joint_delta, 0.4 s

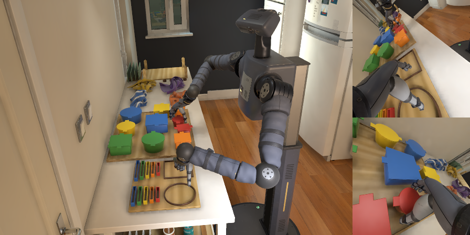R joints 49 71 -80 130 25 -86 108, 418 -333 66, 0 0 -100, 75 -66 0, 89, tips 15 -5 124, 21 99 125, 4 99 125, -12 99 121, -28 99 105. L joints 22 43 -25 103 81 -84 -61, 442 211 59, 0 0 -100, 0 100 0, 96, tips 15 12 123, 24 -105 124, 6 -106 125, -10 -40 66, -22 -39 60. Torso joints 783. Base. Camera 563 1279 894, -7 -89 -45, -99 11 -5

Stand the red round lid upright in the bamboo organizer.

R500500500500500500500470t500512500i500489500m500490500r500490500l500498501 L501499500499500499500500t500500500i499500500m500500500r500500500l501500501 B500500500
